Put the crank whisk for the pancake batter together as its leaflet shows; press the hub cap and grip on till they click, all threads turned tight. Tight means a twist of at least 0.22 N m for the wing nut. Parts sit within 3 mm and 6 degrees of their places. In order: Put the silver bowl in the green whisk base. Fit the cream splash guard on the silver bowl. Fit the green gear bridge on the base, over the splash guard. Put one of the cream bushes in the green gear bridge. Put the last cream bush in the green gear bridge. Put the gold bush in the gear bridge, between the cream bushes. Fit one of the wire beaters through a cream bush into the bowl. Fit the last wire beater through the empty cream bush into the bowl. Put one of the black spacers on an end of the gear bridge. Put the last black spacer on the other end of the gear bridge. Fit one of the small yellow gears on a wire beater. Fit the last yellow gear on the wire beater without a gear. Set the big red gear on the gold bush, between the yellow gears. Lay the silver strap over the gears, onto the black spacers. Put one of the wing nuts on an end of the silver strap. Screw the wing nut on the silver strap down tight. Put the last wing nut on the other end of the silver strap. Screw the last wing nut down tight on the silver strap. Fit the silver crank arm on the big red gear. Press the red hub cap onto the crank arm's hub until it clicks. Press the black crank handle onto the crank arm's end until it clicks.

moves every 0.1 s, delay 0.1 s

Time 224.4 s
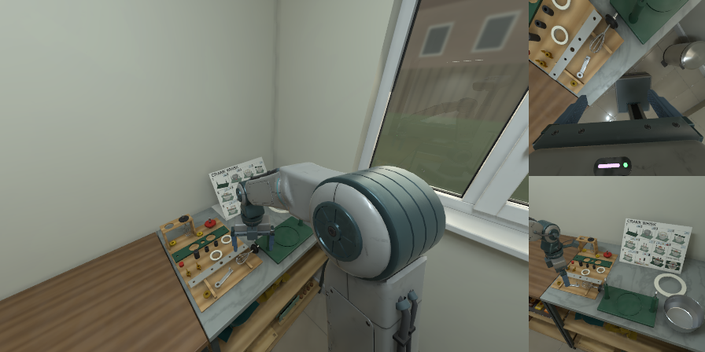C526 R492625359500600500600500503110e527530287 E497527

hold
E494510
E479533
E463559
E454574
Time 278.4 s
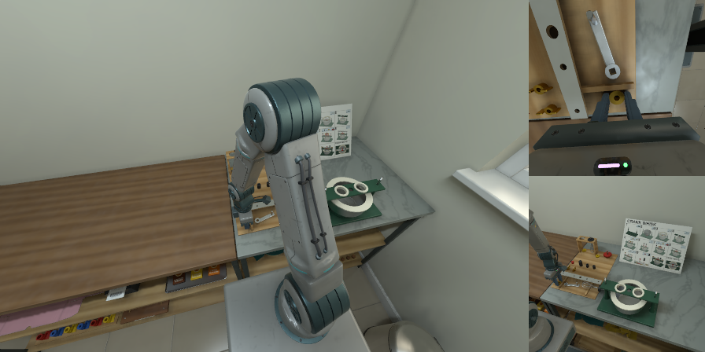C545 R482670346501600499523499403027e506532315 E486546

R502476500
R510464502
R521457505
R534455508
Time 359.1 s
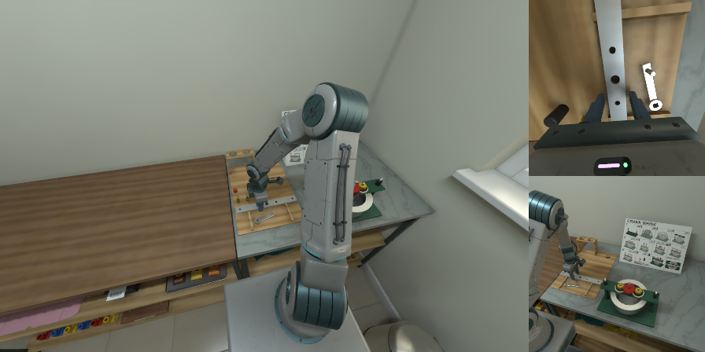C545 R496669368500600499523499403045e532539331 E486546

hold
hold
R500498500
R500489500
R501477500
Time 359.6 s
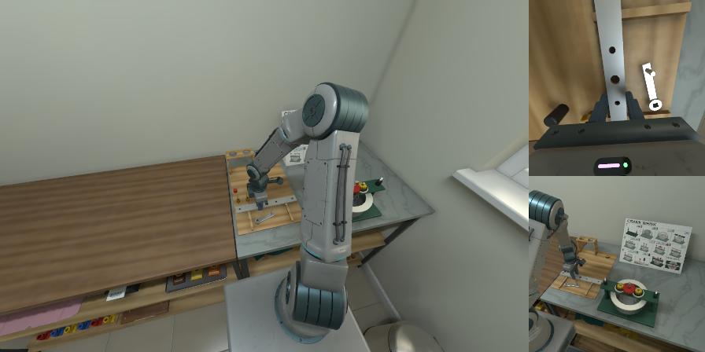C545 R496668368500600499523499403032e532539331 E486546

R507466500
R514459500
R525455500
R535455499499501500500e515481458
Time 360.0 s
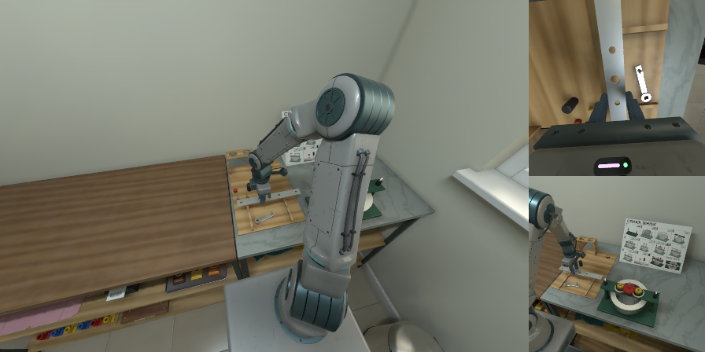C545 R500654368500600500523500403032e536533321 E486546

R542458499e513484458
R546462500
R548465500
R550468499
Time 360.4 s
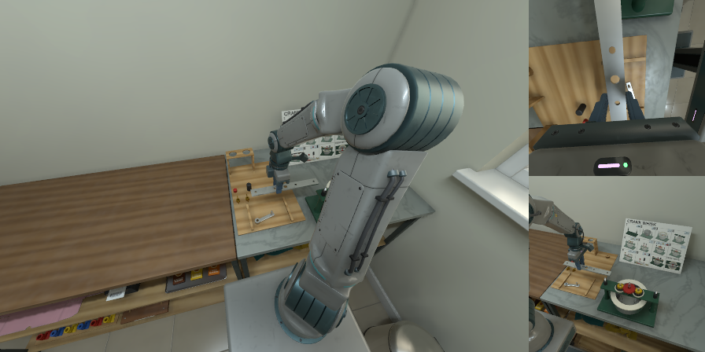C545 R517636367499600499523499403032e540525303 E486546

R552470500
R553472500
R554474499500501499500
R555476499
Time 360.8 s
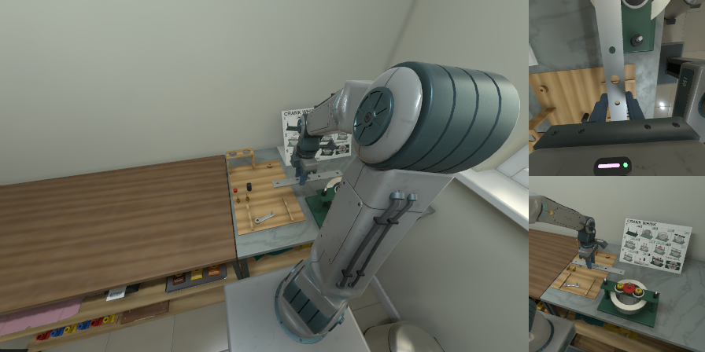C545 R539624367499600499522499403032e538522292 E486546

R556479500
R557482500
R558487499e519503501
R558493499
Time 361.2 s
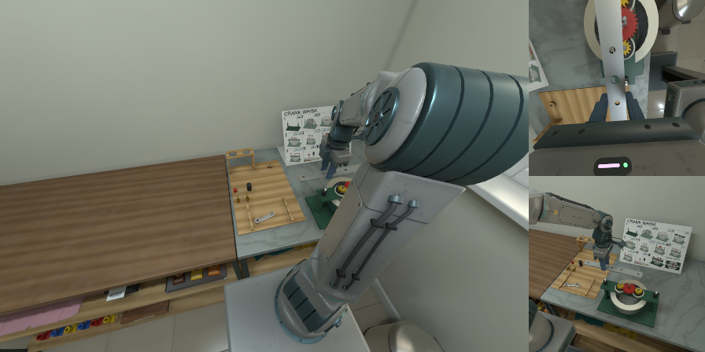C545 R562616366499600499522499402032e540522289 E486546

R553506499
R543518500
R526523500
R510521500
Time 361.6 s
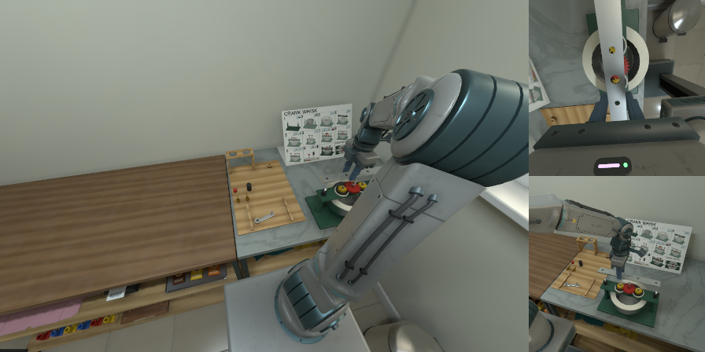C545 R582620366499600499522499402032e551524291 E486546

R501512500
R498505500
hold
R500499500
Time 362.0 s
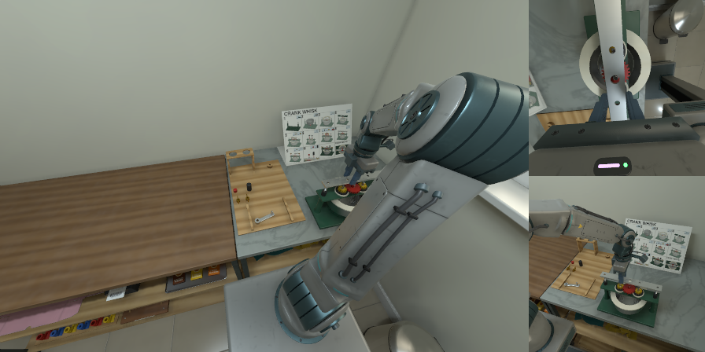C545 R583624366500600499522499402032e554526293 E486546

R500499500
R500501500
R499504499501501500500
R499505499
R500505500
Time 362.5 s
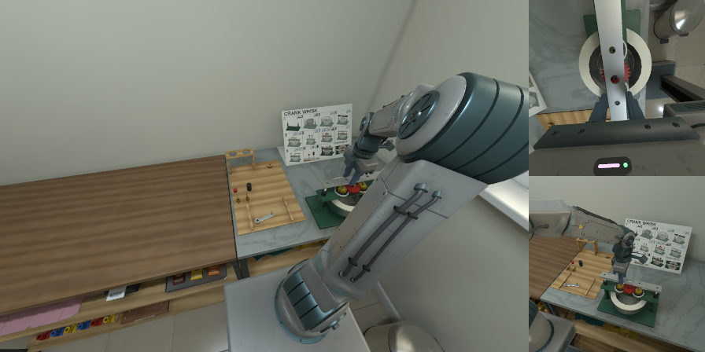C545 R583625365500600500521500402032e554526293 E486546

R500506500
R500506500
R500505500
R500504500
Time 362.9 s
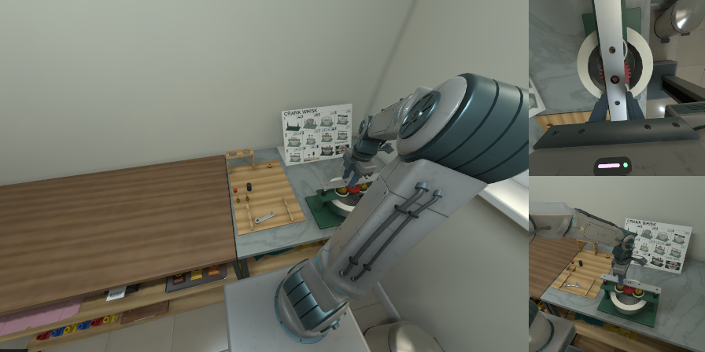C545 R583628365499600500521500402032e555526294 E486546

R500505500
R500505500
R500505500
R500505500
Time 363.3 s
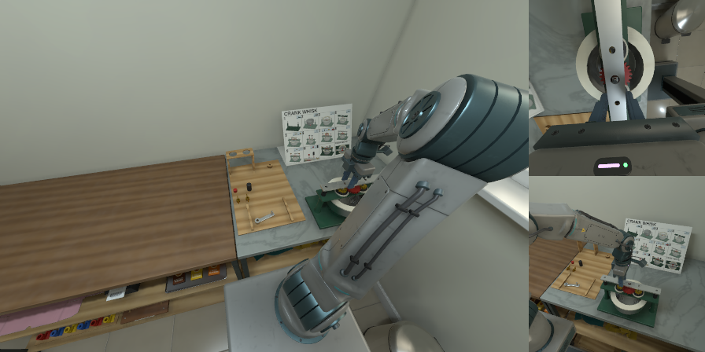C545 R583630366500600500521500402032e556526295 E486546

R500505500
R500505500
R500505500
R500505500
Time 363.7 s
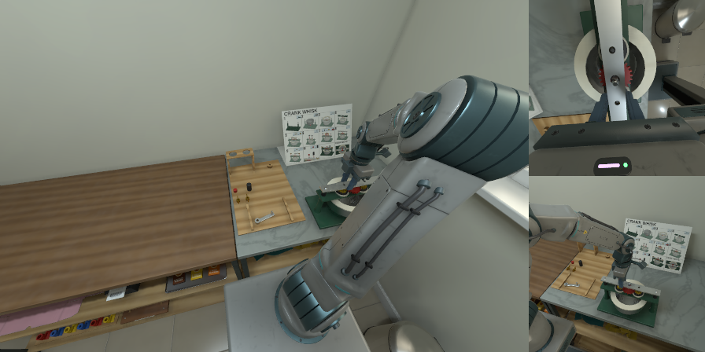C545 R583632366499600500521500402032e557527296 E486546

R500505500
R500506500
R500500500
hold
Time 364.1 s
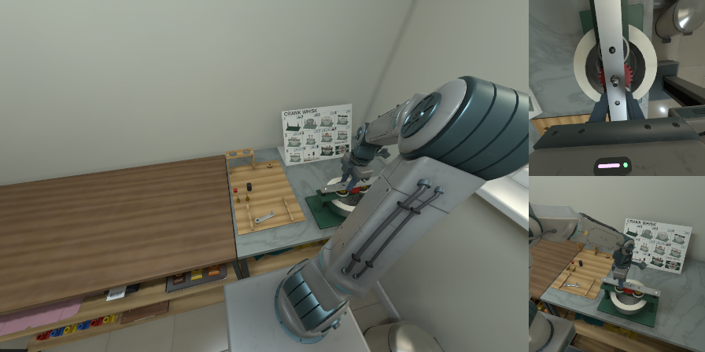C545 R583633366500600500521500402032e557527296 E486546

hold
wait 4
R501500500
hold
R501501499500499500500
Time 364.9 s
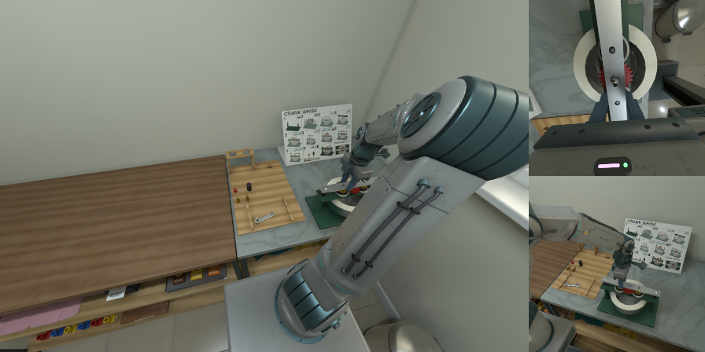C545 R583633366499600500521500402032e557527296 E486546

R501501499500498499500
hold
R500500500500500500500
R500501500500501500500
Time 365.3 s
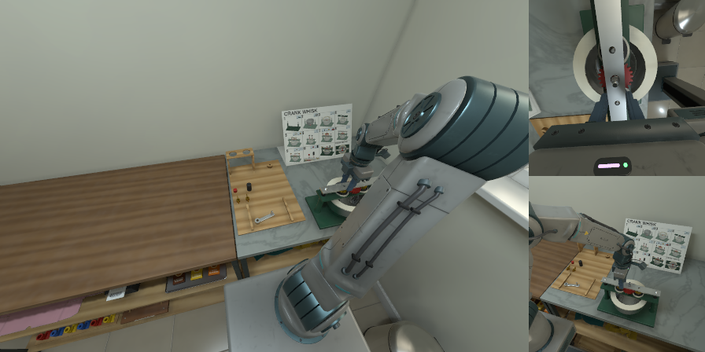C545 R583634365500600500522500402032e557527296 E486546

R500501500500502500500
R500501501
R500501500
R500501500500500500500
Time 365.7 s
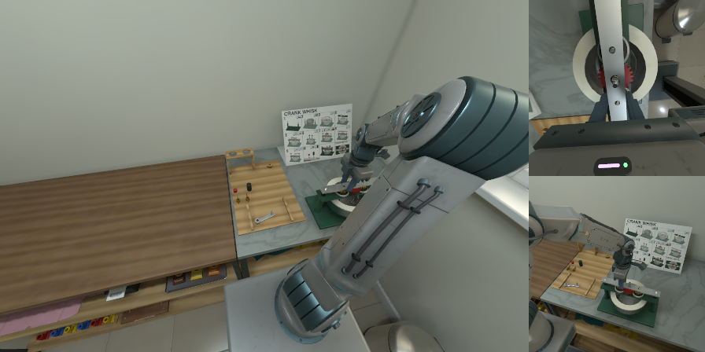C545 R583634366500600500521500402032e558527296 E486546

R500501499
hold
R500500500500500500500
R500500500
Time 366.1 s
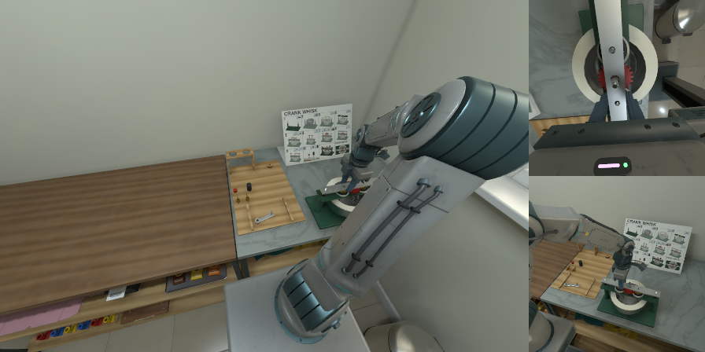C545 R583634366500600500521500402032e558527296 E486546

hold
R500500500500500501510
hold
hold
R500501500
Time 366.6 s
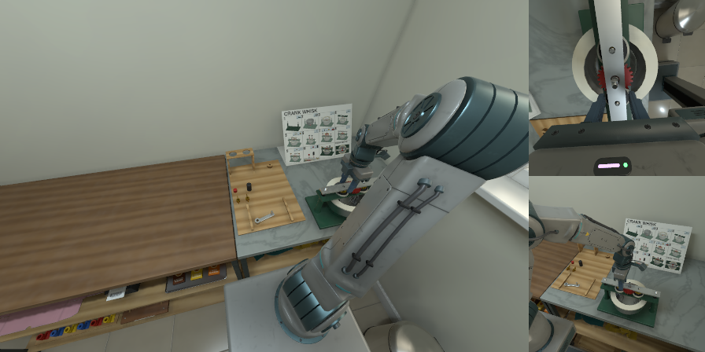C545 R583635366499600500521500402042e558528296 E486546

R500496500
R499485500
R491475501
R474473502
R457478503500500500511
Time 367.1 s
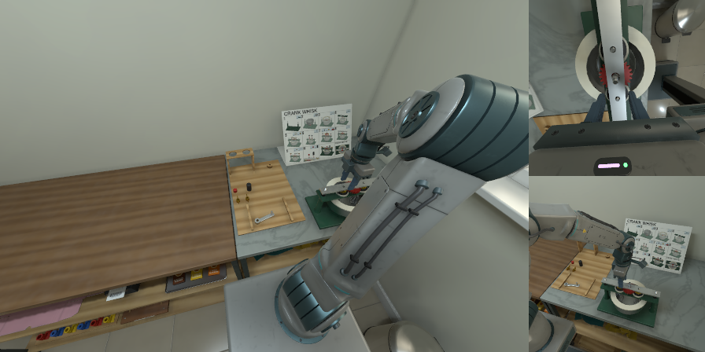C545 R582629366499600500521500402042e555526295 E486546

R446488505
R442498505
R441505505
R441508504
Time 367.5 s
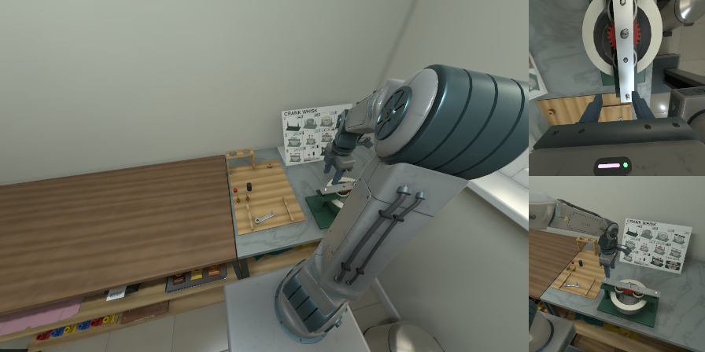C545 R562623368499600500521500402053e544523292 E486546

R441511505e495501508
R442513505
R443516505
R442516505500500500500
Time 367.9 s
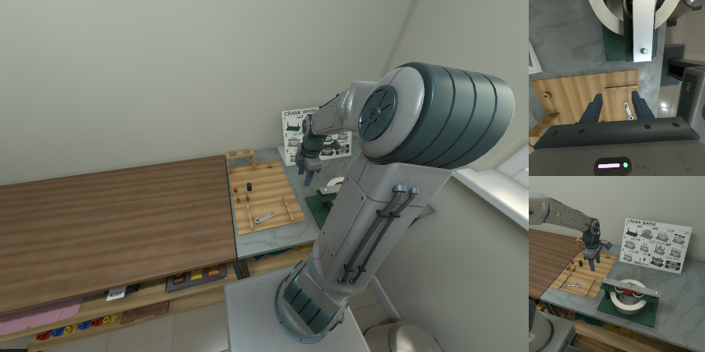C545 R537628370500600500521500402053e541523295 E486546

R442518505
R444519505
R445520505e495512532
R445521505
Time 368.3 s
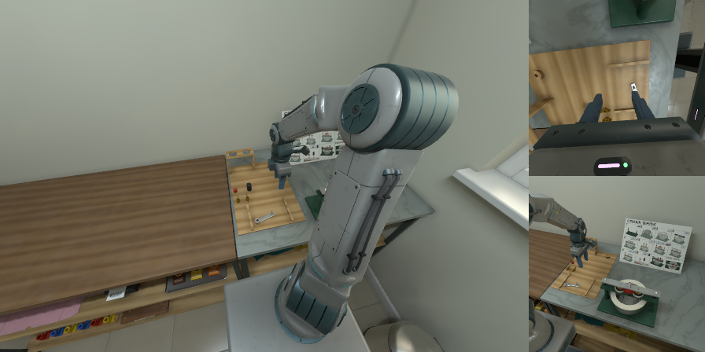C545 R514635373500600499521499402053e539526305 E486546

R445523505
R446525504
R447528504
R450530504e476522536
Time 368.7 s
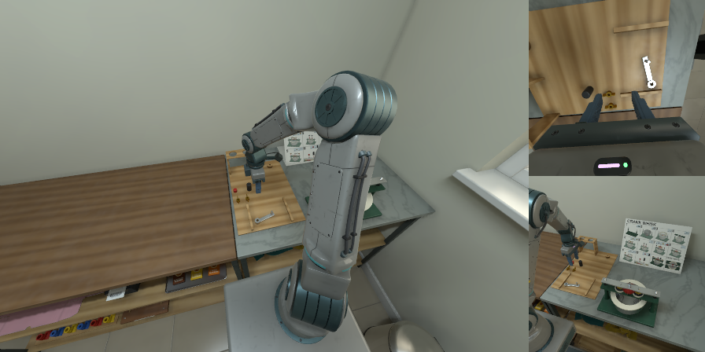C545 R491645375500600499521499402053e533532320 E486546

R456532504
R465532503
R480528502
R492520501
